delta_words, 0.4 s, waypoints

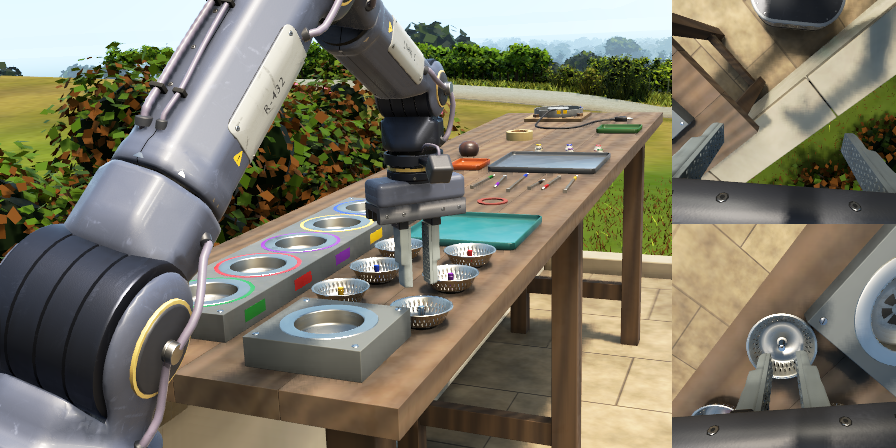R 83 306 1008, 0 100 0, -94 0 -33, 22. L -456 85 865, 0 100 0, -94 0 -33, 110. Camera 1191, -1 23 97, 100 6 0

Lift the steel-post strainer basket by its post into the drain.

R right 1 down 12 tipaway 0 L right 0 tipaway 0
